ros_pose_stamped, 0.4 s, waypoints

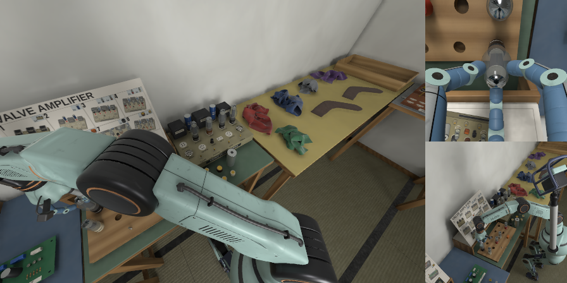R 415 475 131, 0 -1 -100, 49 87 -1, 30, tips 0 -23 147, 20 12 147, -20 11 147. Base. Camera 43 170 629, 55 -34 -77, -52 -85 0
pose: {position: {x: 0.4151, y: 0.4749, z: 0.1314}, orientation: {x: -0.252, y: -0.968, z: 0.004, w: 0.001}}
gripper: {position: 0.0296}
thumb: {thumb_x: 0.0000, thumb_y: -0.0226, thumb_z: 0.1468}
index: {index_x: 0.0200, index_y: 0.0116, index_z: 0.1468}
middle: {middle_x: -0.0196, middle_y: 0.0114, middle_z: 0.1469}
base: {forward: 0.0000, left: 0.0000, turn_left: 0.000}

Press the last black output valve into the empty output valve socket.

pose: {position: {x: 0.4144, y: 0.4718, z: 0.1549}, orientation: {x: -0.252, y: -0.968, z: 0.004, w: 0.001}}
gripper: {position: 0.0092}
thumb: {thumb_x: 0.0000, thumb_y: 0.0087, thumb_z: 0.1280}
index: {index_x: -0.0171, index_y: -0.0096, index_z: 0.1176}
middle: {middle_x: 0.0166, middle_y: -0.0099, middle_z: 0.1182}
base: {forward: -0.0001, left: 0.0002, turn_left: 0.000}
